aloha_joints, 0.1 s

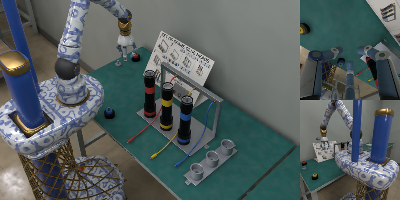R joints -25 29 -13 112 9 42 84, 471 99 961, -2 -1 -100, 20 -98 1, 38, tips 0 -27 147, 23 14 146, -23 14 147. Torso joints 595. Base. Camera -512 -1198 2132, 49 55 -68, 74 -67 0
[-0.431, 0.500, -0.234, 1.948, 0.160, 0.730, 1.471, 0.26, 0.000, -0.027, 0.147, 0.023, 0.014, 0.146, -0.023, 0.014, 0.147, 0.595, 0.000, 0.000, 0.000]

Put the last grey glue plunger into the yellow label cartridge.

[-0.465, 0.639, -0.195, 1.836, 0.192, 0.689, 1.497, 0.27, 0.000, -0.027, 0.146, 0.023, 0.014, 0.147, -0.022, 0.013, 0.147, 0.595, 0.000, 0.000, 0.000]
